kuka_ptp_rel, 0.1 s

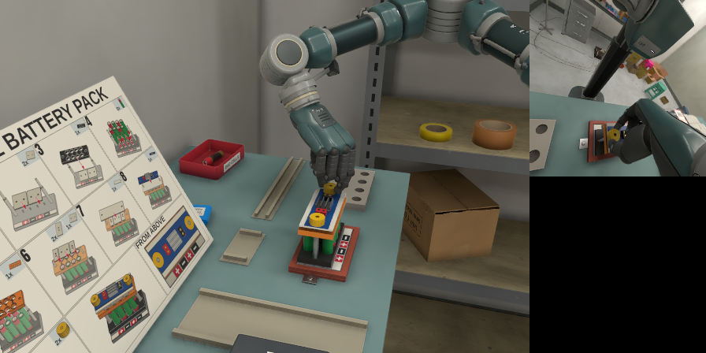R joints 112 42 -118 91 140 -91 -112, 455 -148 102, 0 -1 -100, -88 48 0, 7, tips 14 31 124, 16 63 125, 6 43 71, -10 40 63, -21 39 57. Torso joints 627. Base. Camera 289 666 517, 30 -85 -44, -94 -33 0

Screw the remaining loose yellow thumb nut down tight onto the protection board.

PTP_REL {A1 -0.17, A2 4.10, A3 1.36, A4 3.33, A5 -1.60, A6 6.08, A7 10.24}
GRIP(0.0)
SET_thumb({thumb_x 0.6, thumb_y 0.9, thumb_z 0.6})
SET_middle({middle_x 0.0, middle_y 0.0, middle_z -0.9})
SET_little({little_x 0.6, little_y 1.0, little_z -1.5})
